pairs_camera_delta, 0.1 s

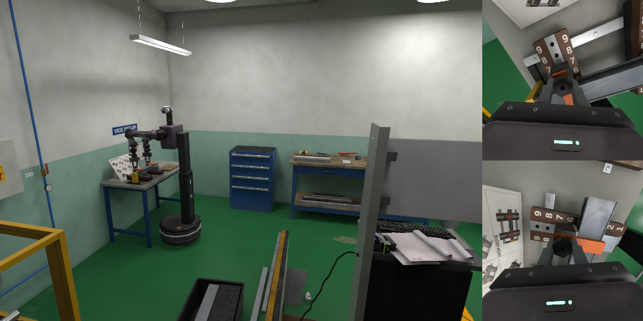R -1205 17 3433, 0 97 25, 100 -1 2, 34. L -1270 81 3188, 0 97 25, 65 -19 73, 34. Base. Camera 1052, 0 -97 -25

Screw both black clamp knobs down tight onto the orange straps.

R: position x=+0 y=+1 z=-1 rotation rx=-0.5 ry=+25.2 rz=+6.5 grip=-34 | L: position x=+0 y=+0 z=+1 rotation rx=+0.0 ry=+25.1 rz=+6.9 grip=-34 | base forward=+0 left=+0 turn_left=+0.0
